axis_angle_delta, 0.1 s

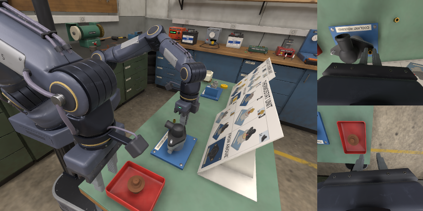R 477 -336 171, 0 0 -100, 0 -100 0, 36. L 583 24 94, 0 0 -100, 30 96 0, 12. Camera 642 -484 493, -28 80 -54, 93 36 6

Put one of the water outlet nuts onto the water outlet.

right position: 0.0 0.0 0.0
left position: 0.0 -0.1 -0.2; rotation: -0.05 0.02 -1.00 2.8; gripper: 2.7
